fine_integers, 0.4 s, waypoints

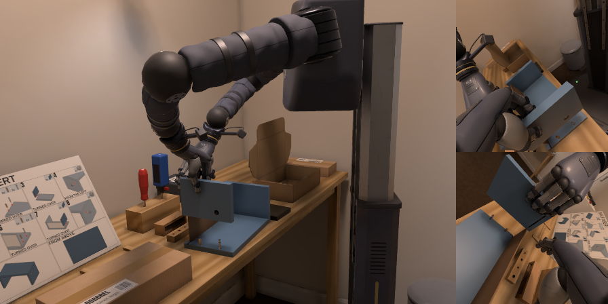R 395 -110 148, 12 -11 -99, 40 91 -5, 96, tips 15 -25 115, 21 119 116, 4 119 117, -13 120 114, -29 116 93. L 365 48 190, -2 4 -100, 47 88 3, 10, tips 17 -34 124, 24 -59 125, 4 -57 125, -12 -55 121, -27 -57 109. Base. Camera 132 1208 569, 13 -96 -23, -99 -12 -4
39535,-10964,14847,6102,29379,-1246,9600,1498,-2549,11535,2068,11883,11635,356,11906,11699,-1263,11967,11370,-2856,11617,9322,36454,4773,18976,-7559,-30151,-572,962,1680,-3359,12389,2368,-5920,12507,433,-5721,12468,-1207,-5499,12106,-2727,-5681,10947,0,0,0

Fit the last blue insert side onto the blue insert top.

39527,-10959,14855,6103,29380,-1249,9600,1409,-2631,11512,2069,11912,11573,359,11907,11695,-1260,11982,11364,-2835,11647,9309,36394,4685,15385,-7550,-30145,-570,0,1780,-7259,10389,1943,-3630,11444,440,-4826,12055,-1147,-4978,11888,-2695,-5686,10948,6,0,-2
